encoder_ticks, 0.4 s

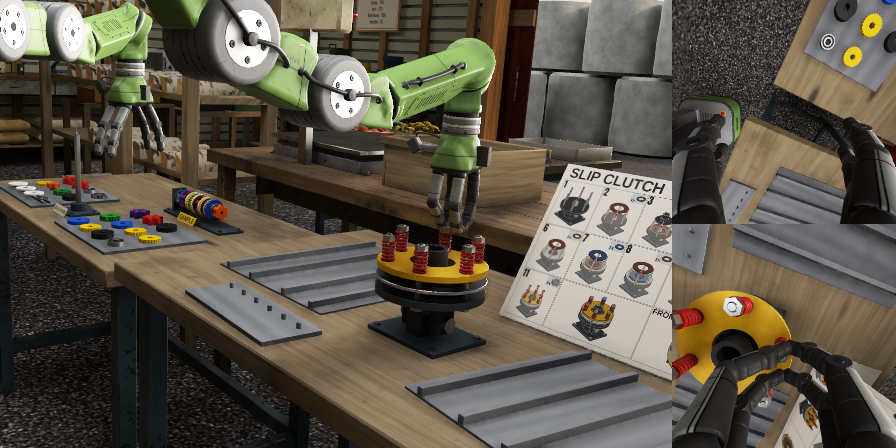R joints 14 35 23 46 133 131 118, 631 -328 991, 0 1 -100, 100 2 0, 0, tips 20 1 138, 18 7 146, -18 4 145, -18 -5 145. L joints 22 37 40 24 136 126 -61, 622 416 1036, 1 0 -100, 100 9 1, 126, tips 19 74 147, 18 -74 147, -18 -74 146, -18 74 147. Torso joints 815. Base. Camera -482 -799 1250, 83 52 -22, 54 -84 6
2204,2449,2306,2573,3559,3542,3387,0,20,1,138,18,7,146,-18,4,145,-18,-5,145,2300,2468,2508,2321,3594,3478,1350,126,19,74,147,18,-74,147,-18,-74,146,-18,74,147,815,0,0,2048

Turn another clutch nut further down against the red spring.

2204,2449,2306,2573,3559,3542,3386,32,19,-24,146,18,24,148,-18,23,147,-18,-24,146,2300,2468,2507,2320,3595,3478,1351,126,18,73,148,18,-73,147,-18,-75,146,-18,75,146,815,0,0,2048
